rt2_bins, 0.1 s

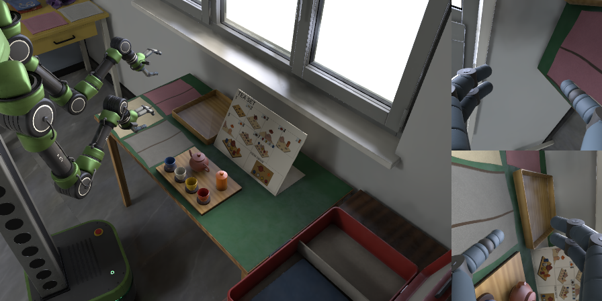R 508 115 177, 77 36 -52, 54 5 84, 57, tips 0 -37 145, 12 37 147, -12 37 147. L 686 460 231, 86 26 -43, -34 -34 -88, 85, tips 0 52 146, 12 -50 147, -12 -50 147. Base. Camera 172 -1313 1338, 33 64 -69, 89 -46 0

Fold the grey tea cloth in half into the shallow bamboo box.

0 129 127 127 132 131 122 141 128 128 128 128 128 128 128 128 128 129 125 127 123 128 133 82 128 128 128 128 128 128 128 128 128 128 128 128
